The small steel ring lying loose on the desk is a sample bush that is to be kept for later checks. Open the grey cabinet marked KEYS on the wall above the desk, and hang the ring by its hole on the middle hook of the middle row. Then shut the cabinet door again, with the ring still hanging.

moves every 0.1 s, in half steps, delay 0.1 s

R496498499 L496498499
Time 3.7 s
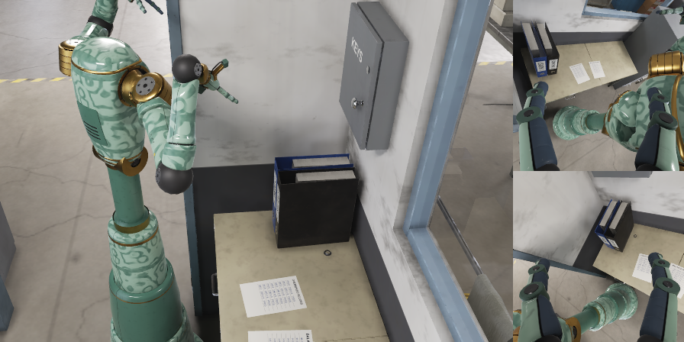C538 R481670555545563564558534426083t500451596i500549597e453699500 L423655644565558451467463413083t500550596i500451597e369684683

E499490
E497465
E494433
E492407
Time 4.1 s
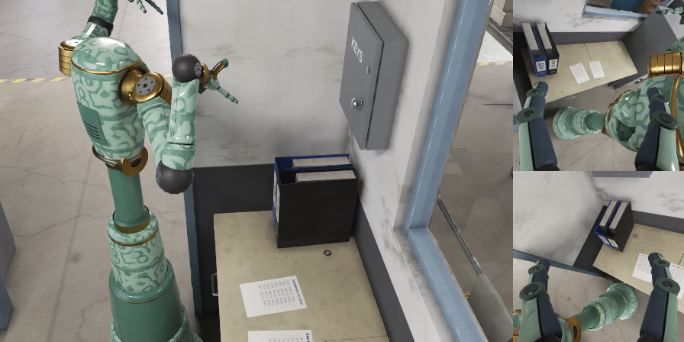C538 R481670555545563564558534426083t500451596i500549597e454699500 L423655644565558451467463413083t500550596i500451597e369684683

E492399
E493412
E495443
hold
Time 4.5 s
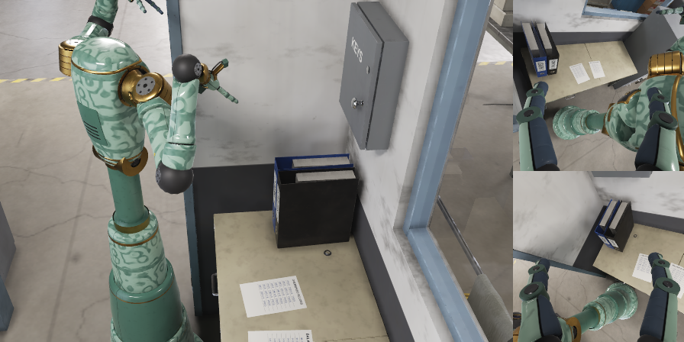C538 R481670555545563564558534426083t500451596i500549597e454699500 L423655644565558451467463413083t500550596i500451597e369684683

hold
hold
hold
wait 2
R502492507500504508500
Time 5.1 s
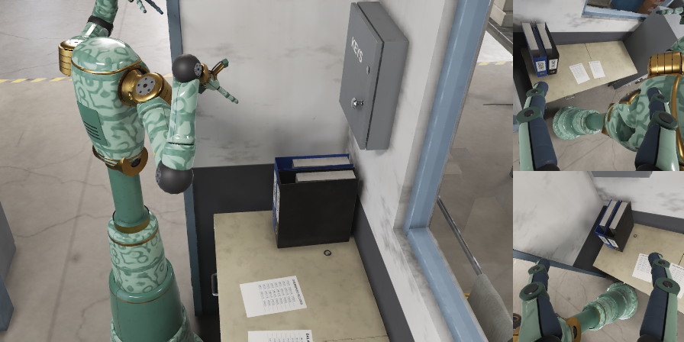C538 R481670555545563564558534426083t500451596i500549597e454699500 L423655644565558451467463413083t500550596i500451597e369684683

R511484518499508518500
R523474534497512530500
R533466550497518543500
R537464564499522550500 L498500499
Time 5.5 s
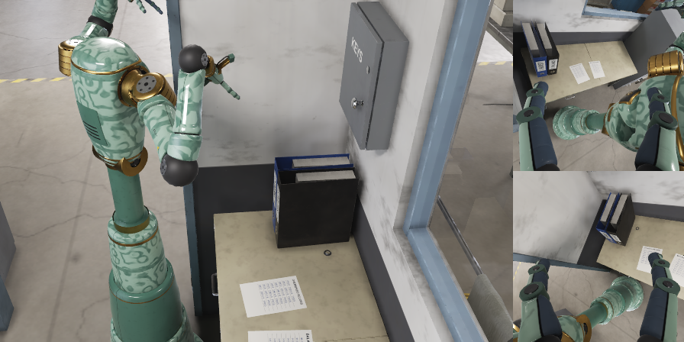C538 R484667559540569561549540423083t500451596i500549597e459690500 L423655644565558451467463413083t500550596i500451597e369684683

R539466572503522553500
R535472578508524555500
R532476581513524554500t500504500i500494500
R527482582515524553500t500512500i500488500
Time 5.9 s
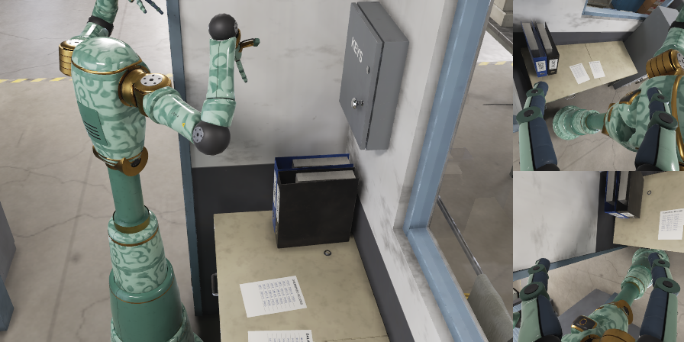C538 R493660576517580558512556418083t500451596i500549597e482675515 L423655644565558451467463413083t500550596i500451597e369684683

R527486582518526551500t500512500i500489500
R526490579520526550500t500510499i500490499
R525494577523526549500t500507500i500496500
R526498573525528547500t500505500i500496500
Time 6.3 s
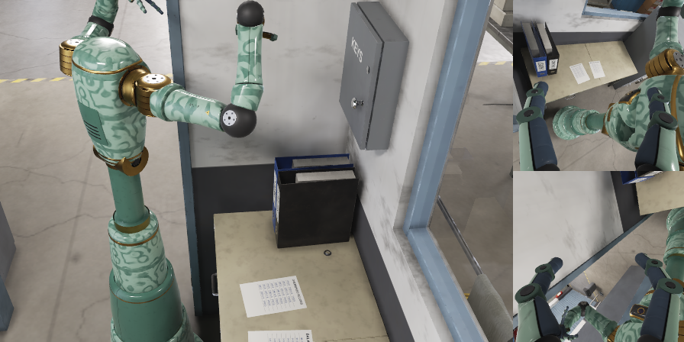C538 R499657592500576565479564426062t500463597i500536597e491675527 L423655644565558451467463413083t500550596i500451597e369684683

R529500569528528546500i500493500
R531504564528528546500t500512500i500471495
R534506559528528544500t500500499i500498500e503508509
R540510554528528544500t500501500i500498500e503506505
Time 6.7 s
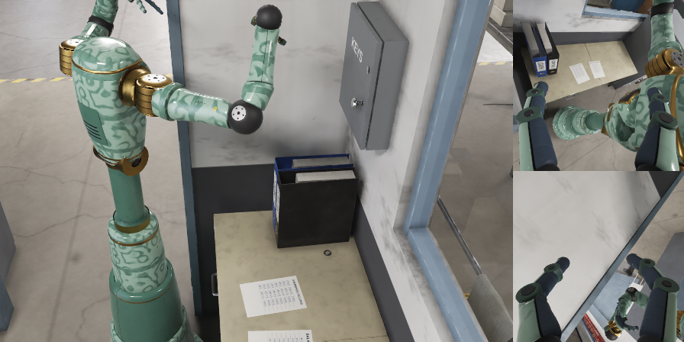C538 R507658609490557581439561450035t500473597i500519596e494678532 L423655644565558451467463413083t500550596i500451597e369684683

R544512549531528543500t500496500i500512501
R545516545531528543500
R547518539531530543500
R548522534531530543500
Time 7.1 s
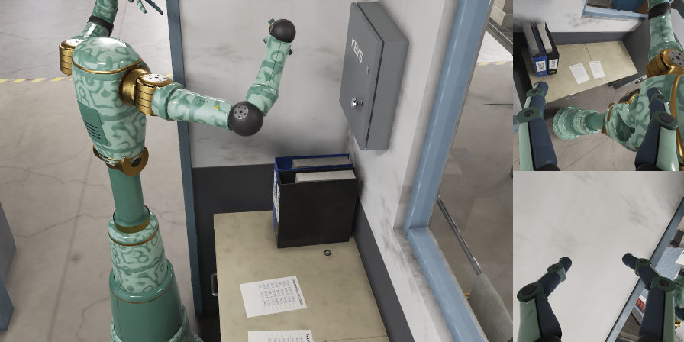C538 R517661620494535593414545477047t500470597i500528597e495680532 L423655644565558451467463413083t500550596i500451597e369684683

R550526530531530541500
R551530524533528541500
R549532519534528540500
R546536514534528540500
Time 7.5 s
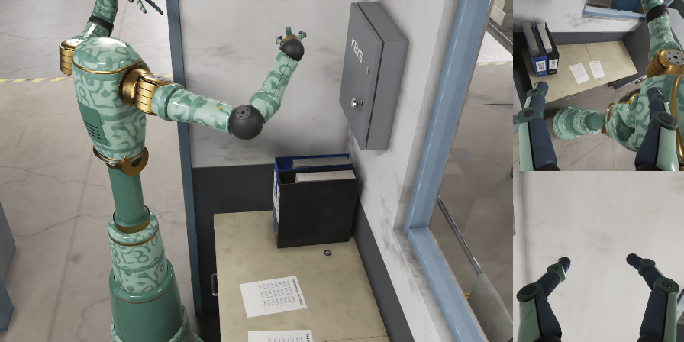C538 R527666626505515599402521502049t500470597i500530597e495682532 L423655644565558451467463413083t500550596i500451597e369684683

R543538509536530540500
R539540503536530538500
R535542500536530538500
R531546495536530538500
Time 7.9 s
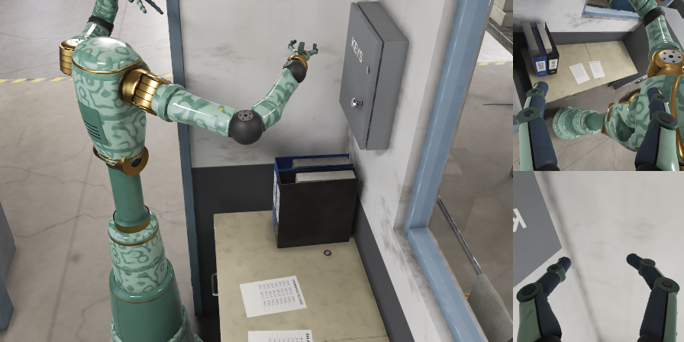C538 R538674628525494597404488524049t500470597i500530597e494686533 L423655644565558451467463413083t500550596i500451597e369684683

R528548490536530538500
R522550484537530536500
R517548480537530536500
R512546474537530536500
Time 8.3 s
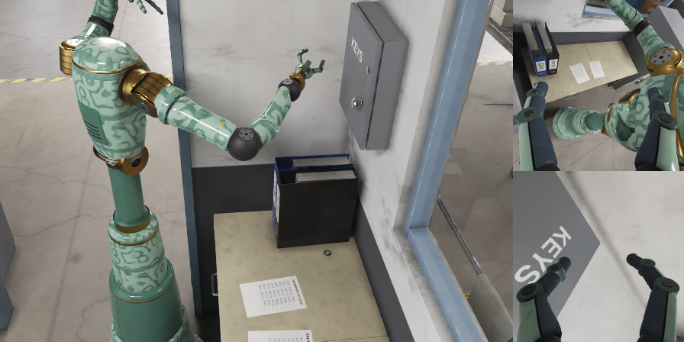C538 R546685626552478582421451537049t500470597i500530597e491707537 L423655644565558451467463413083t500550596i500451597e369684683

R508542473538530534500
R503542470538530534500
R497540468538532534500
R494538465538532534500e456564535
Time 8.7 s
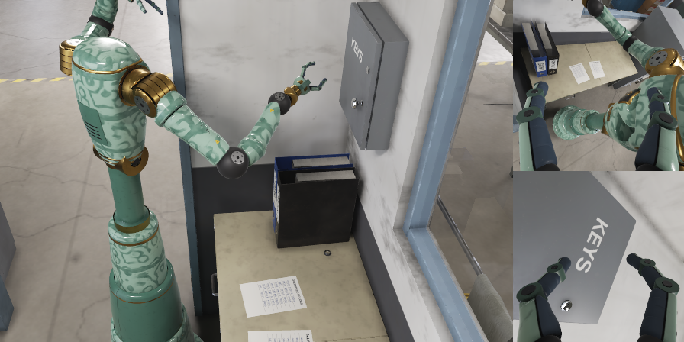C538 R548693620572475564443426535049t500470597i500530597e484721541 L423655644565558451467463413083t500550596i500451597e369684683

R491536462538532534500
R486532458538532534500
R482530457536534534500
R480528456534532533500
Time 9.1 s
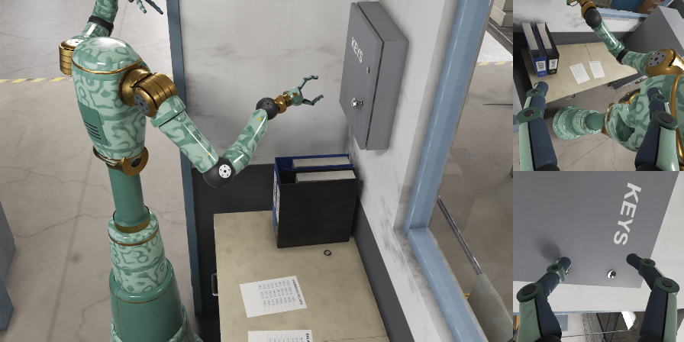C538 R547703611592484535476405519049t500470597i500530597e471736550 L423655644565558451467463413083t500550596i500451597e369684683

R481524459531530530500
R485516466524524524500
R491510476516516515500
R493504488508508507500
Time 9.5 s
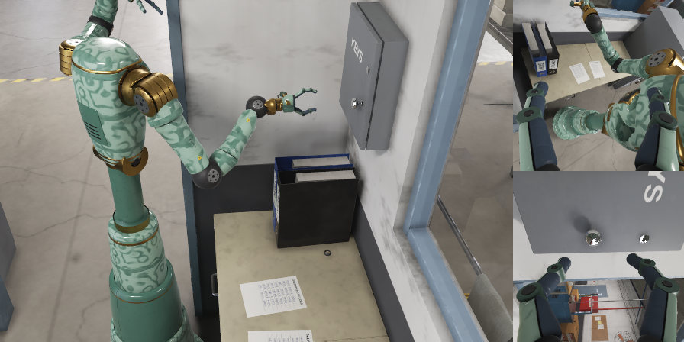C538 R544707603599497515497400503049t500470597i500530597e466740555 L423655644565558451467463413083t500550596i500451597e369684683

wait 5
R497498497
hold
hold
hold
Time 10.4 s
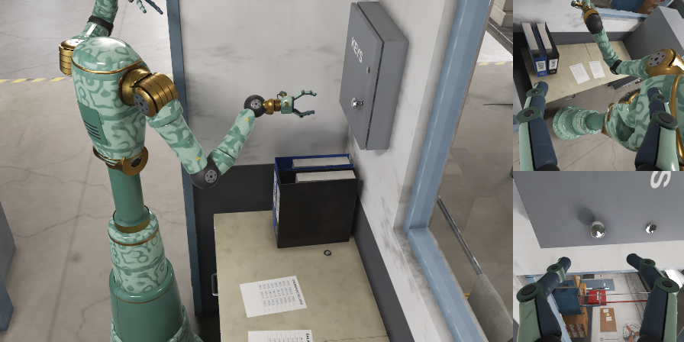C538 R543708602599500512500400500049t500470597i500530597e465741556 L423655644565558451467463413083t500550596i500451597e369684683

R509498497t500504500i500494500
R524498497t500515498i500479496
R544498499t500506499i500491499e532482505
R560498502t500497500i500504500
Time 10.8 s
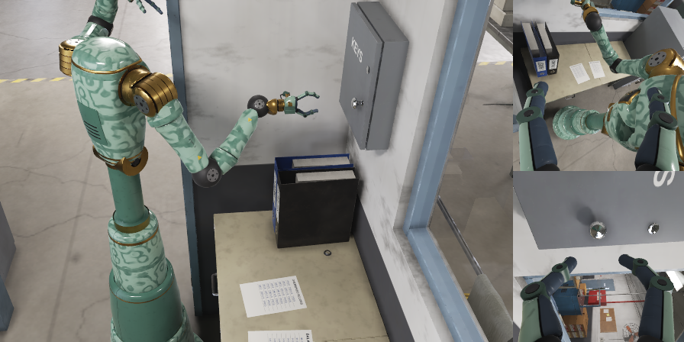C538 R547708602599500512500400500029t500479596i500518596e466740557 L423655644565558451467463413083t500550596i500451597e369684683

R570500503
R575500502i500508501
R571498501
R562498502
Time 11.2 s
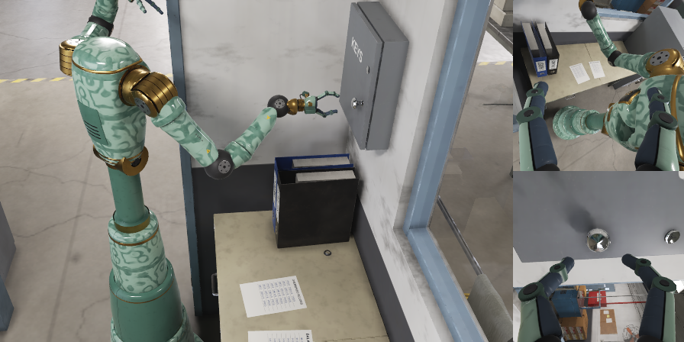C538 R563708603599500512500400500042t500473596i500526597e475735560 L423655644565558451467463413083t500550596i500451597e369684683

R548498502
R535498500
R521498500
R511498499
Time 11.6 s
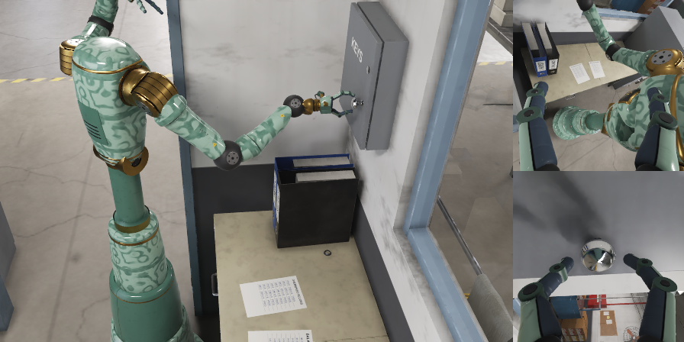C538 R573708604599500512500400500043t500473596i500527597e481730564 L423655644565558451467463413083t500550596i500451597e369684683

R504498499
hold
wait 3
Rt500506500i500494500
Rt500505499i500493499
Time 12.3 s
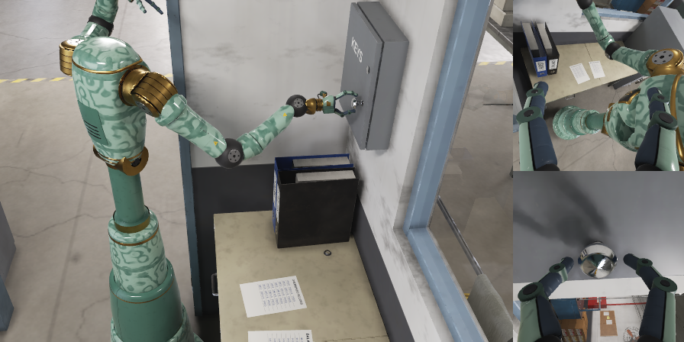C538 R574708604599500512500400500043t500473596i500527597e482729565 L423655644565558451467463413083t500550596i500451597e369684683

Rt500519495i500473491
Rt500505500i500495500
Rt500506500i500492499
Rt500522491i500470485
Rt500534479i500457464
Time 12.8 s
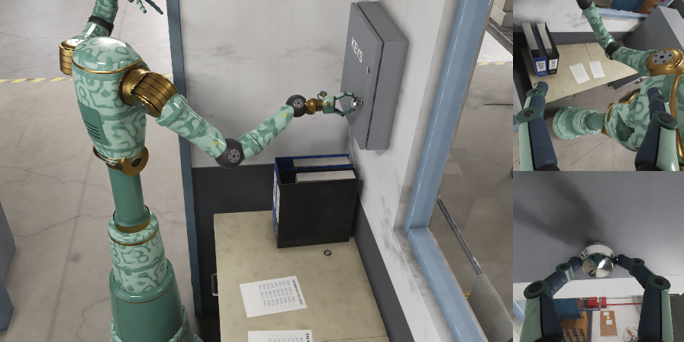C538 R574708604599500512500400500027t500480596i500518596e482729565 L423655644565558451467463413083t500550596i500451597e369684683

Rt500536473i500457456
Rt500536473i500457456
Rt500536474i500457457
hold
Ri500457456
hold
hold
hold
R494496498
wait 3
R490496497
R486496498500502500500
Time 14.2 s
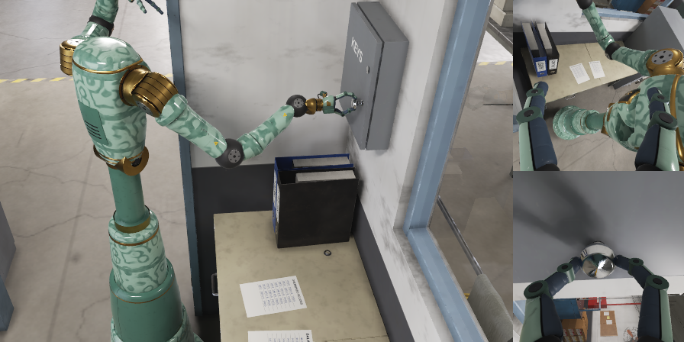C538 R574708604599500512500400500026t500481595i500518596e482729565 L423655644565558451467463413083t500550596i500451597e369684683

R473496500
R454496501500504500500
R427496505500504500500
R413496511500506500500e464530502
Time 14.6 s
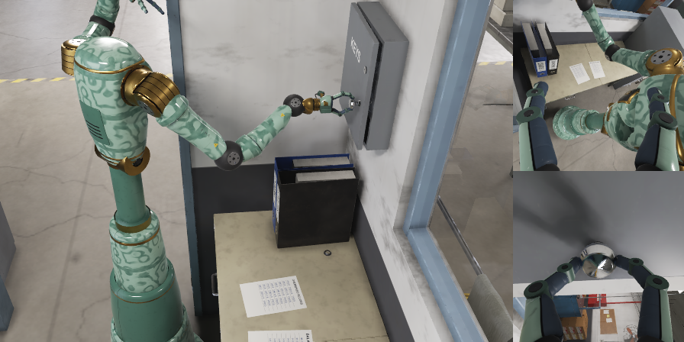C538 R569708604600500510500400500026t500480595i500518596e477733564 L423655643565558451467463413083t500550596i500451597e368684683

R407496518500508500500t500537473i500457457
R410498523500510500500
R411498531500510500500t500538472i500458458
R409498537501508498500
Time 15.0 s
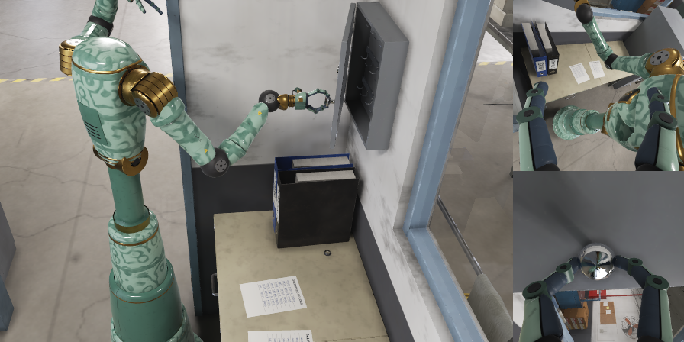C538 R550708608600501504501400500026t500480595i500517595e467740568 L423655644565558451467463413083t500550596i500451597e369684683

R411498544501508498500e456518541
R416498550500508500500e461510547
R420496555500508500500e462504555
R426496559500508500500e465498560
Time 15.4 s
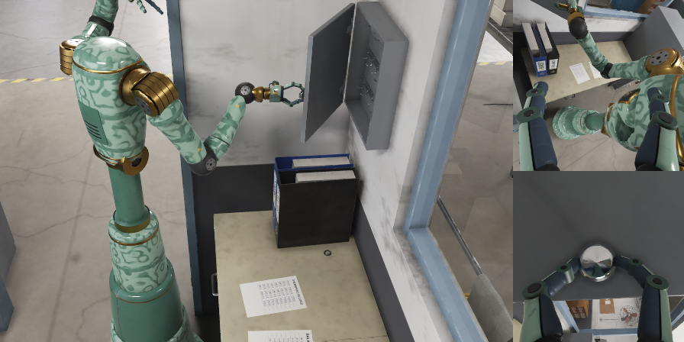C538 R534708617600500498500400500026t500480595i500517595e460742574 L423655644565558451467463413083t500550596i500451597e369684683

R432498565500508500500e468492563
R435498570500508500500e473486567
R439498578501510498500
R446498582501510498500
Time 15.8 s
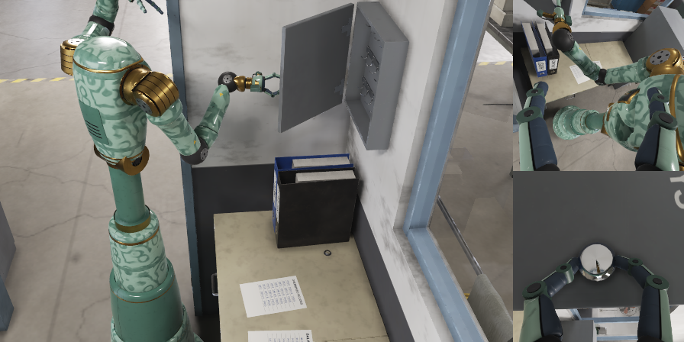C538 R519708634600501491501400500026t500480595i500517595e451740591 L423655644565558451467463413083t500550596i500451597e369684683

R454498582500508500500
R462498578500506500500
R471498560500504500500
R478496539500502500500
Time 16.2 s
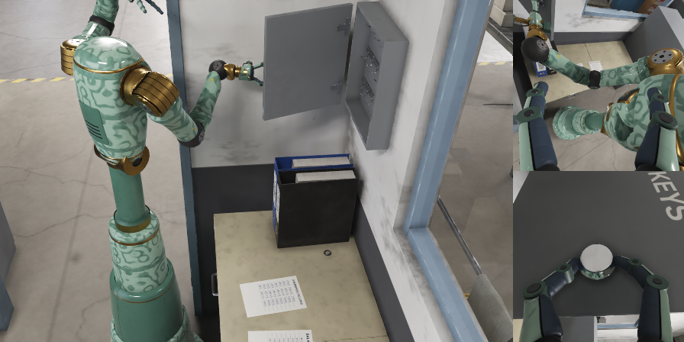C538 R512708651599500485500400500026t500480595i500517595e449733603 L423655644565558451467463413083t500550596i500451597e369684683

R484496518
R488498505500500500500
hold
hold
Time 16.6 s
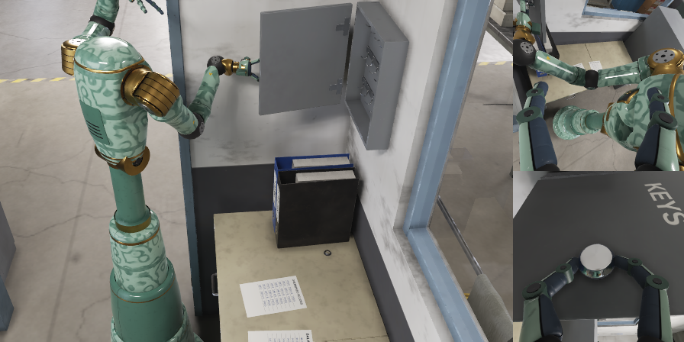C538 R511708654599500483500400500026t500479595i500517595e448732605 L423655644565558451467463413083t500550596i500451597e369684683

Rt500532482i500462472
Rt500512496i500484494
Rt500499500i500501500
Rt500497500i500503500
Rt500496500i500505500
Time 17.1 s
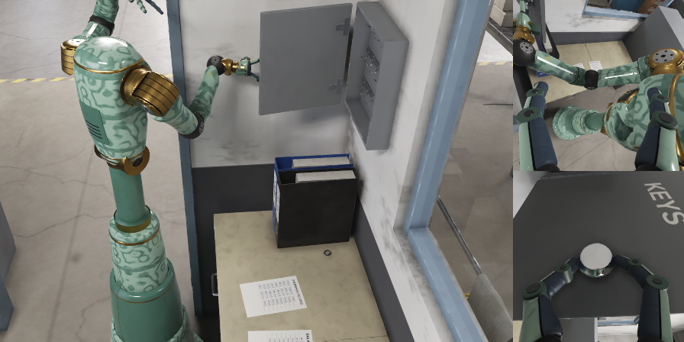C538 R509708654599500484500400499029t500477595i500517596e448732605 L422655644565558451467463413083t500550596i500451597e368684683

hold
Rt500498500i500505500
Rt500499501i500504501
R499500496 L502498494
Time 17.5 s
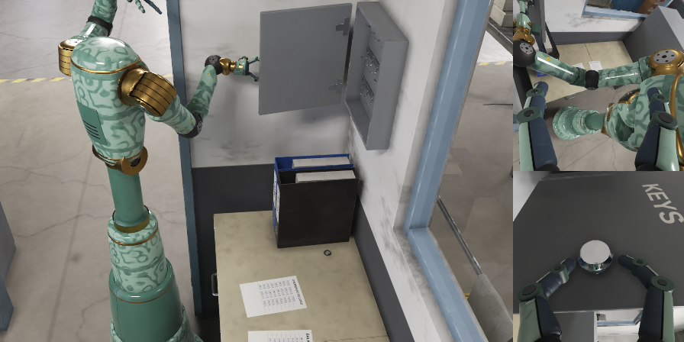C538 R509708655599500484500400500037t500474595i500522596e448731606 L422655644565558451467463413083t500550596i500451597e369684683

R487500494500498500500i500502501
R473502492500494500500
R453506488501492498500i500501500e485518481
R440508486501490498500e490524472
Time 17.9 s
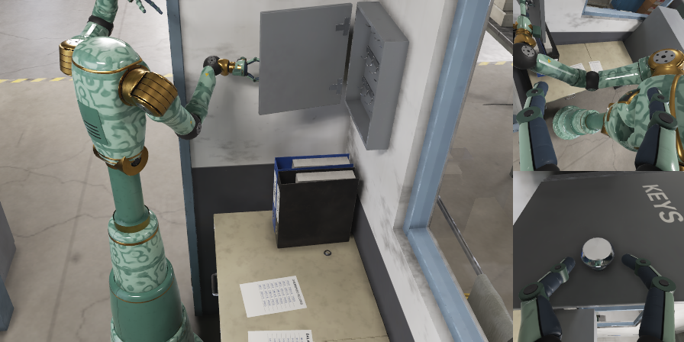C538 R505709654599500486500400500041t500474596i500526597e446734603 L422655644565558451467463413083t500550596i500451597e369684683

R435510480504488493500e488526465
R439510473509488490500
R454510459514490488500
R470510447518492489500t500501500i500498500
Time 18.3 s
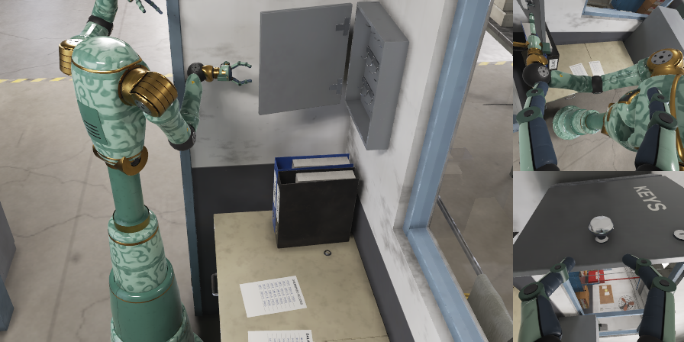C538 R492711650600495495495400495041t500474596i500526597e442740594 L422655644565558451467463413083t500550596i500451597e369684683

R493512435520492496500t500507499i500490499
R511518428522490503500t500501500i500498500
R533524426524490509500i500501500
R549528427526492518500
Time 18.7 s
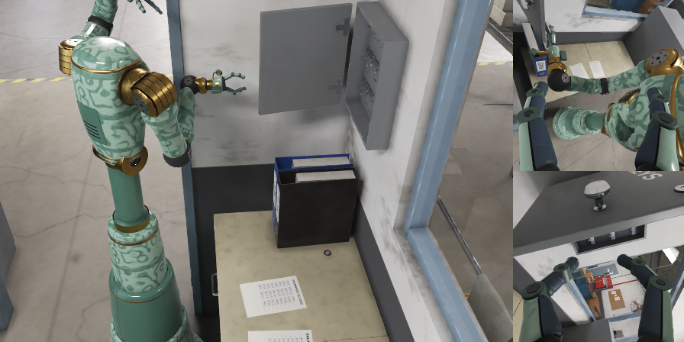C538 R491714639600493500493402482032t500477596i500521596e442745583 L422655644565558451467463413083t500550596i500451597e369684683

R562530433525492522500
R569532439524494524500e523504451
R574532449523494528500e528500463
R575530458522496530500e528498475
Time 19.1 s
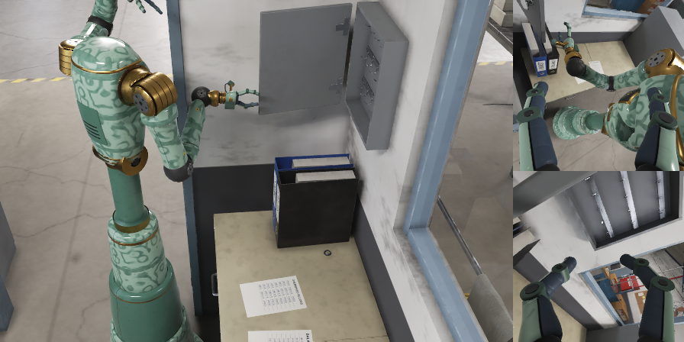C538 R503720626600507505509407464038t500475596i500524597e444747570 L422655644565558451467463413083t500550596i500451597e369684683

R576530464522496530500
R574530468522498530500
R573530472520498529500
R573528478520498529500
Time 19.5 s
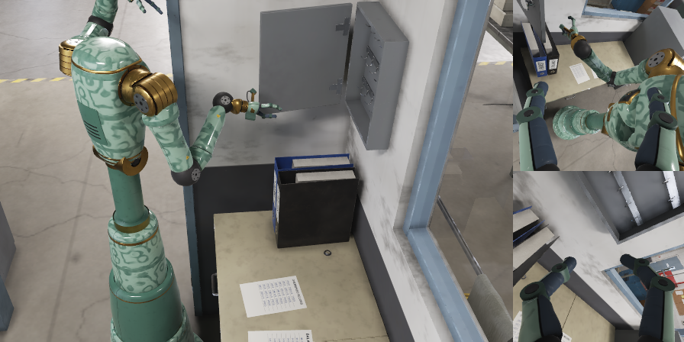C538 R519728618596527511529418450038t500475596i500524597e450746566 L422655644565558451467463413083t500550596i500451597e369684683

R572528482520498529500e545484503
R572526484520500531500e548482506
R569524485520500531500e549480511
R566522489520500531500
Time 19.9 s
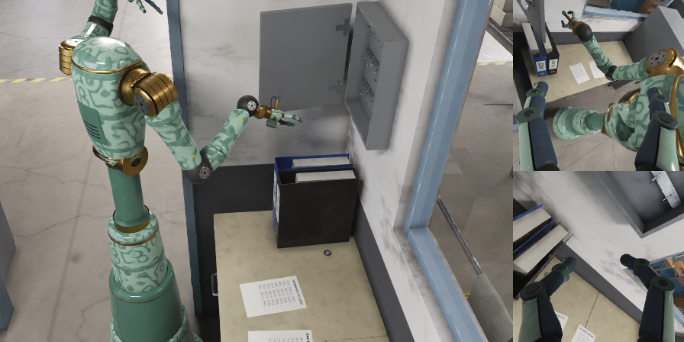C538 R535734615587546517546435439038t500475596i500524597e459743566 L422655644565558451467463413083t500550596i500451597e369684683

R564520490520500529500
R563520492520500529500
R561518493520502529500
R559516493520502531500
